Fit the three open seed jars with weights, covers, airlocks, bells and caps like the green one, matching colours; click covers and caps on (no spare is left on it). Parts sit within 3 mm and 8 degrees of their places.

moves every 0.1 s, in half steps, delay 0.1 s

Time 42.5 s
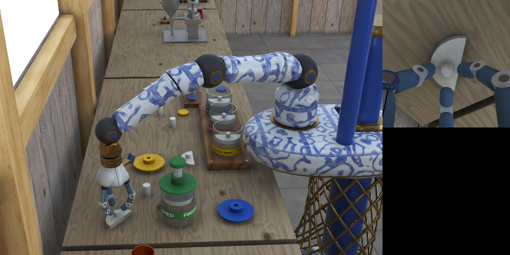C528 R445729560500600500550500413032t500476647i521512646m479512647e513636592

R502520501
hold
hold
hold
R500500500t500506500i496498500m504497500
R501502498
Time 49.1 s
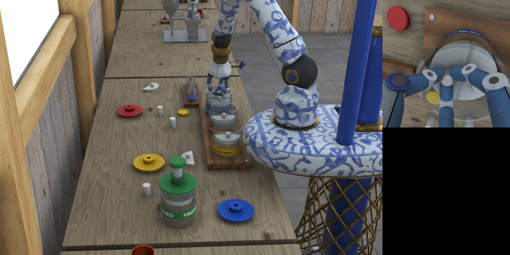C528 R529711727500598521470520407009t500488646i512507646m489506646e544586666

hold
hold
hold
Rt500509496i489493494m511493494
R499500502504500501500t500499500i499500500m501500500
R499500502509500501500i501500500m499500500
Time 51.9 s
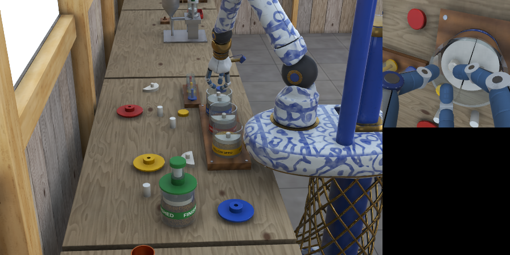C528 R528704728499595533470531410020t500482646i515509647m485509647e545582657

R493478500501504503500
R469476499497520508500e484502477
R443480499494540513500e463516476
R414494496491560518500
R395504493488576521500
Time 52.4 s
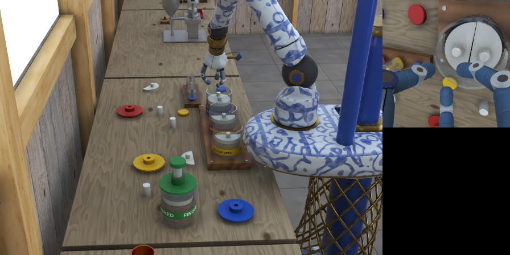C528 R522699727499595531455527415031t500476646i520512647m480512647e542583653

R383514485486586522500
R378522477486590522500
R380528471487592520500
R382532465488594518500e429582480
R383536459486594517500e436586481
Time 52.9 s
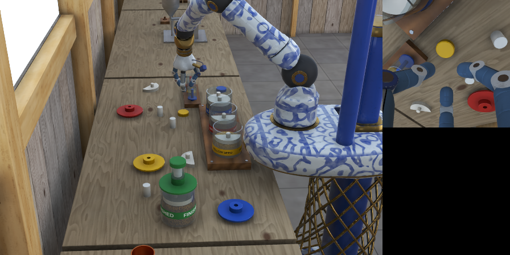C528 R492703723501598519404506472032t500476646i520512647m480512647e522599649

R386540451486594514500
R389542446487596513500
R394546442486594510500
R409546445488584507500
R427544451489570505500
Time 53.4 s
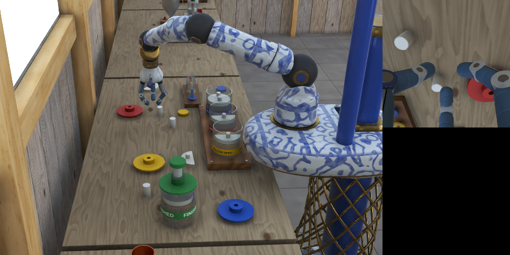C528 R461714709501600506418498557032t500476646i520512647m480512647e507623646

R448538463492550504500
R470528480496530502500
R488516492498514503500
R497506501499504502500
hold
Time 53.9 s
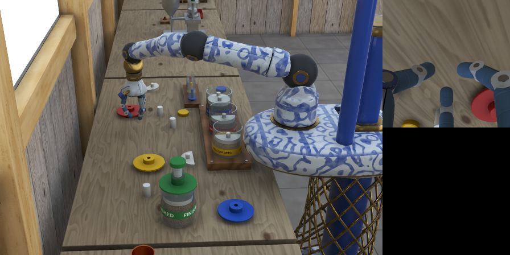C528 R448723700501600500447501585032t500476646i520512647m480512647e504635647

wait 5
R500498500
hold
hold
hold
B498498500
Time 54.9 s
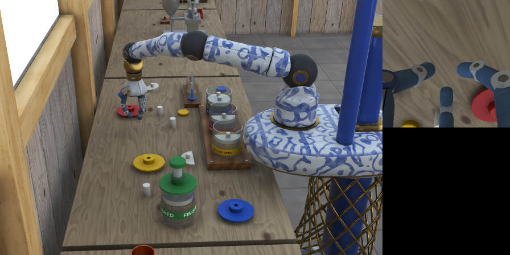C528 R448723701501600500447501585032t500476646i520512647m480512647e504635648

B492492500
B484484500
B478478500
B479478500
B484484500
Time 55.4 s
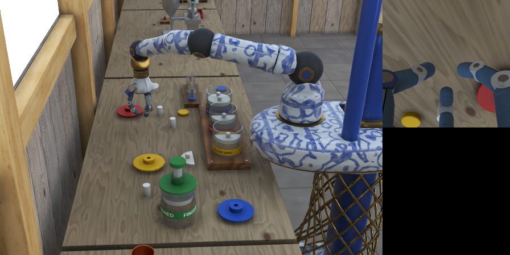C528 R456723710501600500447501585032t500476646i520512647m480512647e512635657

hold
B499496500
B500490500
B499482500
B499475500
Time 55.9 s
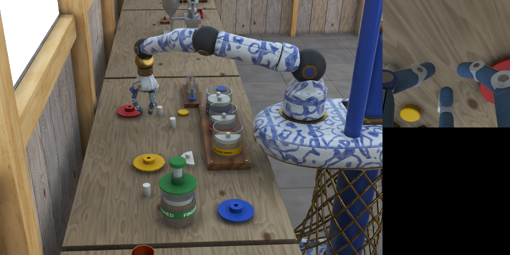C528 R458723715501600500447501585032t500476646i520512647m480512647e514635662

B499468500
B498462500
B498456500
B498452500
B497449500
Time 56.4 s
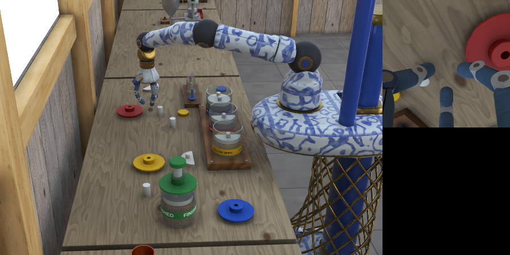C528 R457723737501600500447501585032t500476646i520512647m480512647e514635684

B497447500
B497445500
B498444500
B498446500
B497446500
